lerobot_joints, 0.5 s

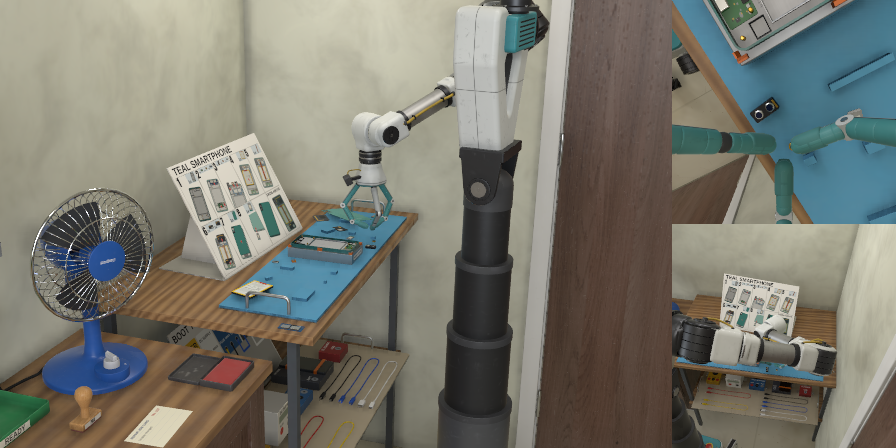R joints 47 64 -87 114 58 -68 107, 410 -320 32, -3 0 -100, 63 -77 -2, 14, tips 0 -14 167, 11 7 167, -12 7 167. Torso joints 547. Base. Camera -507 1681 809, 43 -84 -32, -89 -46 1
{"j1.pos": 47.1, "j2.pos": 63.8, "j3.pos": -86.9, "j4.pos": 114.5, "j5.pos": 57.8, "j6.pos": -67.9, "j7.pos": 107.4, "grip.pos": 8, "thumb_x.pos": 0.0, "thumb_y.pos": -13.7, "thumb_z.pos": 167.1, "index_x.pos": 11.1, "index_y.pos": 6.7, "index_z.pos": 167.4, "middle_x.pos": -11.7, "middle_y.pos": 6.8, "middle_z.pos": 167.2, "t1.pos": 547.4, "forward.pos": 0.0, "left.pos": 0.0, "turn_left.pos": 0.0}

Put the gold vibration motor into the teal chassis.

{"j1.pos": 44.0, "j2.pos": 64.6, "j3.pos": -86.6, "j4.pos": 111.4, "j5.pos": 55.1, "j6.pos": -63.3, "j7.pos": 111.1, "grip.pos": 8, "thumb_x.pos": 0.0, "thumb_y.pos": -13.8, "thumb_z.pos": 167.0, "index_x.pos": 11.2, "index_y.pos": 6.8, "index_z.pos": 167.3, "middle_x.pos": -11.7, "middle_y.pos": 6.9, "middle_z.pos": 167.1, "t1.pos": 547.4, "forward.pos": -0.1, "left.pos": 0.0, "turn_left.pos": 0.0}
